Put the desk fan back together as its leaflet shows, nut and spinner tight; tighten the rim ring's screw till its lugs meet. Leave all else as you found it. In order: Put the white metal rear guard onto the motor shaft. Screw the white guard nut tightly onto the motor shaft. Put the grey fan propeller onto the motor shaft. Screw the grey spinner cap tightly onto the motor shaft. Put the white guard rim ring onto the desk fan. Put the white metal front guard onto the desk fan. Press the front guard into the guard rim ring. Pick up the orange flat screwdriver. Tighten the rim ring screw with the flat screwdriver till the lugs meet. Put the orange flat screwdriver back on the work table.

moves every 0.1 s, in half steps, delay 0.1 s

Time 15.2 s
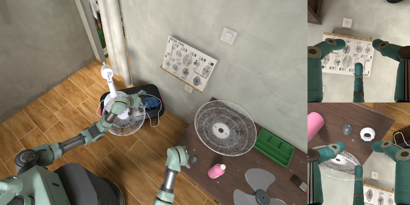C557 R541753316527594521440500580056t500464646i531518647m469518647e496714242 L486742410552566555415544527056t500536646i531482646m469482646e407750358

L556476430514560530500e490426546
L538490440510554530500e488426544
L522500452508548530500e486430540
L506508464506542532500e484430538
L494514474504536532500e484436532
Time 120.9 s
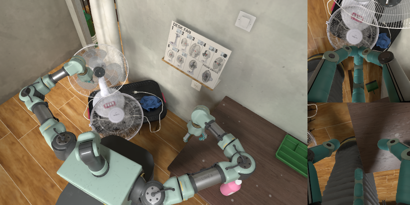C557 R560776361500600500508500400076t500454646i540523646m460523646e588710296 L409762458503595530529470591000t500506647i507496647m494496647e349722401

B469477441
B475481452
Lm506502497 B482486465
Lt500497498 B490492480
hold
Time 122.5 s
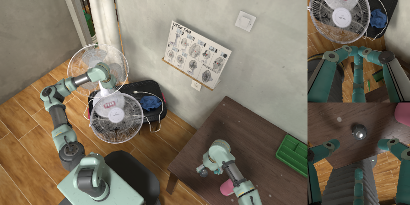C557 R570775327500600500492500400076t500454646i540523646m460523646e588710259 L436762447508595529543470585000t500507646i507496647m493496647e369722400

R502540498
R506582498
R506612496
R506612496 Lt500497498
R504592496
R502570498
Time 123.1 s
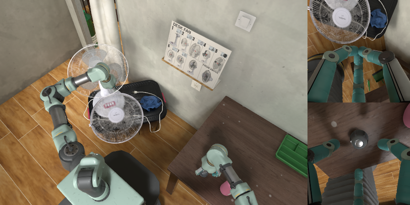C557 R571793327500600499492499400076t500454646i540523646m460523646e588722260 L436762447508595529543470585000t500507646i507496646m493496647e369722400

R502554498
R500546498
R500530498
R500516498
hold
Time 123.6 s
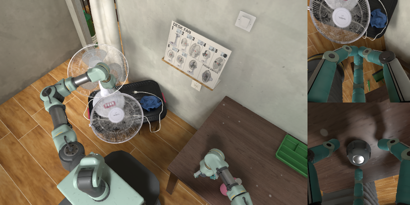C557 R571804327500600500492499400076t500454646i540523646m460523646e588728261 L436762447508595529543470585000t500507646i507496646m494496647e369722400

hold
hold
Rt500504500i496498500m504498500
Rt500505500
Rt500505500i496497500m504498500
Rt500505500i496497500m504498500
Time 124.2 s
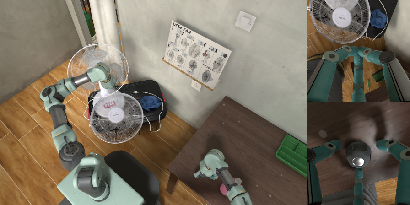C557 R572804327500600500492500400069t500458646i537521646m463521646e588728261 L436762447508595529543470585000t500507646i507496646m494496647e369722400

Rt500505500i496498500m504498500
Rt500505500i496498500m504498500
Rt500505500i496498500m504498500
Rt500505500i496498500m504498500
Rt500505500i496498500m504498500
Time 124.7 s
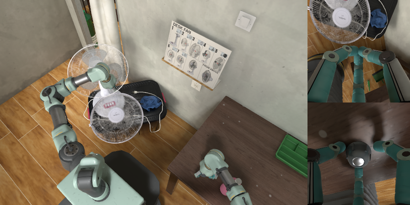C557 R572804327500600500492500400055t500466646i532518646m469518647e588728261 L436762447508595529543470585000t500507646i507496646m494496647e369722400

Rt500504500i496498500m504498500 Lm505501498
Rt500504500i496498500m504498500
Rt500504500i496498500m504497500
Rt500504500i496498500m504497500
Rt500504500i496497500m504497500 Lm505502497
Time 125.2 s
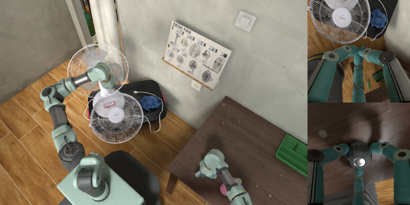C557 R572804327500600500492500400043t500472647i527516647m474515647e588728261 L436762447508595529543470585000t500507646i507496646m493495647e369722400

Rt500506498i492495497m508495497
Rt500519492i476486488m524486488
Rt500530483i463479475m537479474
Rt500533480i461477471m540478470
Rt500532482i462477472m539478471
hold
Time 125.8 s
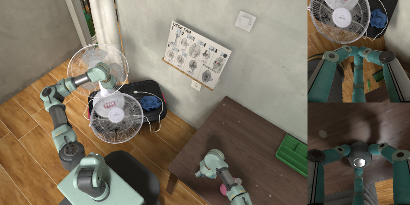C557 R572804327500600500492500400038t500475645i524515646m476514646e588728261 L436762447508595529543470585000t500507646i507496646m493495647e369722400

Rt500530483
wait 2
R500466498
R500436500
R498412504
R494404512
R488398534
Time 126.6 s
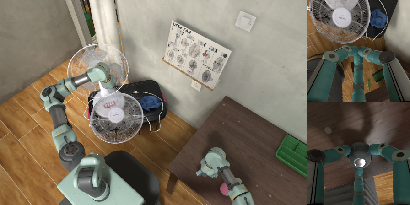C557 R572795328500600500492500400038t500475645i524515646m476514646e588721260 L436762447508595529543470585000t500507646i507496646m493495647e369722400

R482394558
R478392576
R476398580
R482426558
R490458530
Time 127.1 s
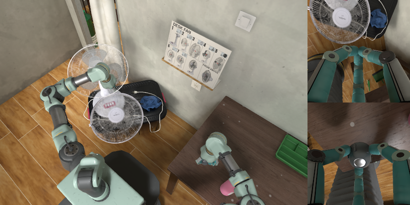C557 R568774341500600500492500400038t500475645i524515646m476514646e586709274 L436762447508595529543470585000t500507646i507496646m493495647e369722400

hold
hold
hold
hold
hold
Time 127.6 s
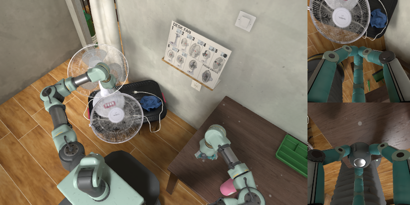C557 R567770343500600500492500400038t500475645i524515646m476514646e585707275 L436762447508595529543470585000t500507646i507496646m493495647e369722400

hold
B502502505
B505506515
B509510526
B512514537
B515518547
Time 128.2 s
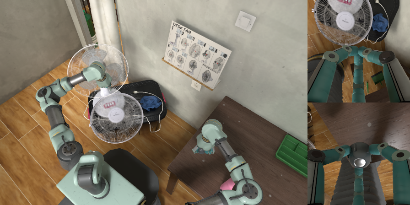C557 R562771356500600500499500400038t500475645i524515646m476514646e584708290 L424762450506595530537470588000t500507646i507496646m493495647e360722400

B517522555
B520525563
B522527570
B523529575
B524531578
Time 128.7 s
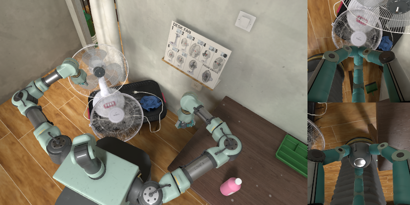C557 R536771397500600500523500403038t500475645i524515646m476514646e573707338 L379762456499595530515470594000t500507646i507496646m493495647e329722391

B525532580
B525532581
B524532580
Rm540478471 B524531578
B523529574
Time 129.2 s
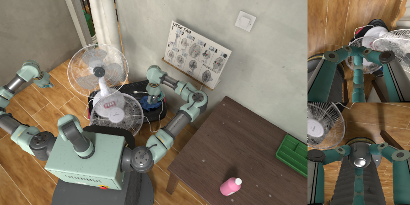C557 R490770437500600499550499413038t500475645i524515646m476514646e544707392 L323762448490595529487470595000t500507646i507496646m493495647e295722371

B521526568
B519524561
B517521554
B514517545
B511513534
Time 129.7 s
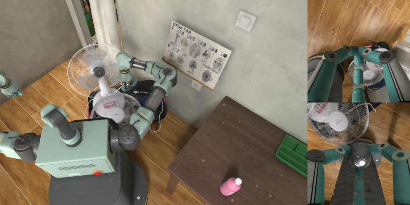C557 R451770458500600499568499426038t500475645i524515646m476514646e514707425 L286763432484595526467470590000t500507646i507496646m493495647e274722351

B508509524
B504505513
B501500508
B497493517
B495485534
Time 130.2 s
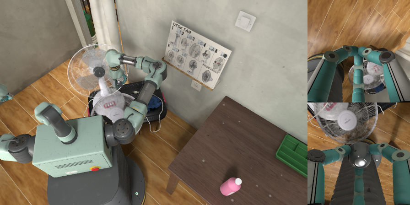C557 R441770461500600500572500431038t500475645i524515646m476514646e506707432 L277763425482595525461470587000t500507646i507496646m493496647e271722343

B493478550
B492473560
B491471566
B491472564
B492476557
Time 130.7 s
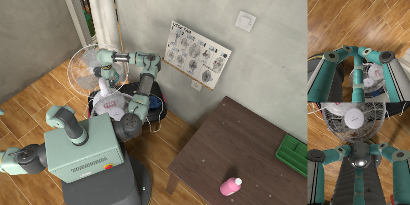C557 R427770462500600500585500448038t500475645i524515646m476514646e495707448 L275762392477595521444470577000t500507646i507496646m493495647e286722311

B494482544
B496489527
hold
hold
Rt500529484i462476471
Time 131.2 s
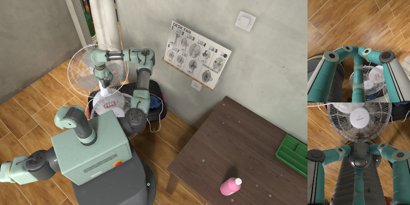C557 R420771462500600500590500456038t500475645i524515646m476514646e490708454 L275762379476595518437470572000t500507646i507496646m493495647e294722299

hold
hold
hold
hold
hold
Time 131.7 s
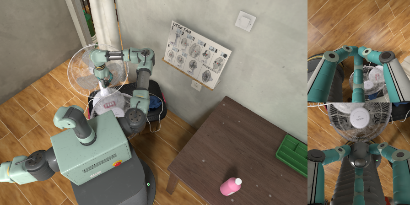C557 R420770462500600500590500456038t500475645i524514646m476514646e490707454 L275762379476595518437470572000t500507646i507496646m493495647e293722299

R500502504514488496500 L540496534508508502500
R498508508526478494500 L578496568518518504500
R496512510536468492500 L610496596524526506500
R496514512540466490500 L618496602526528508500
R494514514542464490500 L620496604528528508500
R494514514542464490500 L620498604528528508500
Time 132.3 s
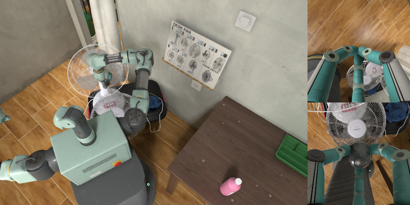C557 R419773465504598520596502472038t500475645i524514646m476514646e487708454 L291762394476591534448459575000t500507646i507496646m493495647e293725309

R494514512540464490500 L620498604528528506500
R496516512540466490500 L620498604528528506500
R496514512540466490500 L620496604528530506500
R496516514542466490500 L618496604528530506500
R496516514542464490500 L618498604528530506500
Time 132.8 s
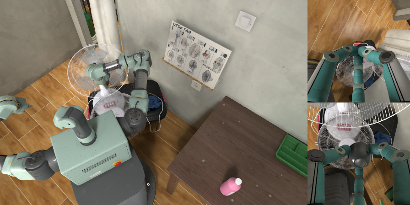C557 R418776469502588548600500497038t500475645i524514646m476514646e484712455 L316762417481581555466442574000t500507646i507496646m493495647e295733327

R496516514542464490500 L618496606528528508500
R496518516540464490500 L618498604528528508500
R494518518540464490500 L618498606530528508500
R494522522540466492500 L618498604530528506500
R492524526542466492500 L618498604528528506500
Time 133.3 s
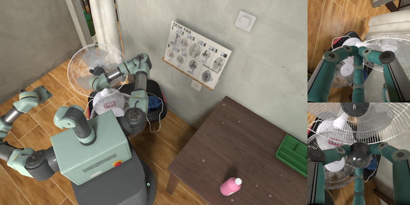C557 R416780473492570571597489522038t500475645i525514646m476514646e485721455 L340762440490568573484427566000t500507646i507496646m493495647e304743348

R492526528542464490500 L618498604528528506500e570556586
R490528532542464490500 L614500606528528508500e576554582
R490530534542464490500 L604508612526526506500e578548578
R488532536542464490500 L588520618522522506500e580540574
R488532538542464490500 L562540626516514504500
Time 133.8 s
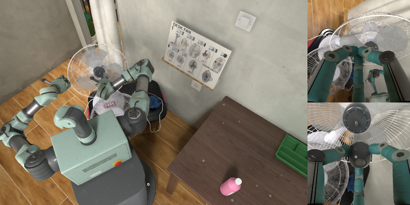C557 R414785481476548584588474539038t500475645i525514646m476514646e488730454 L363762464503553585499415553000t500507646i507496646m493495647e319753365

R488530534540466490500 L538554624
R492520524528474494500 L516544590
L504524546
hold
Ri461478470m539477470
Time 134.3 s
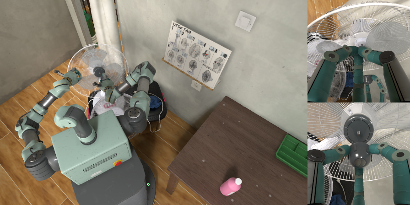C557 R411790487462531587578461548038t500475645i525514646m476514646e489732453 L370770483506548587503413548000t500507646i507496646m493495647e329756374

hold
hold
L498498500
Ri462477471
R498496498
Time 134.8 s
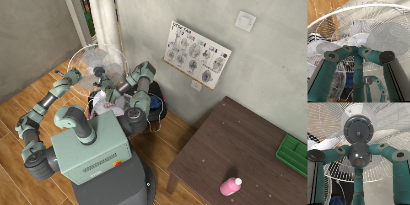C557 R411790487462531587578461548038t500475645i524515645m476514646e489732453 L370770483506548587503412548000t500507646i507496646m493495647e329756374

hold
hold
R486498508 L500506512
R476498516502498500500 L502516530
R466498522 L502524542
R466500524502496500500 L502526548
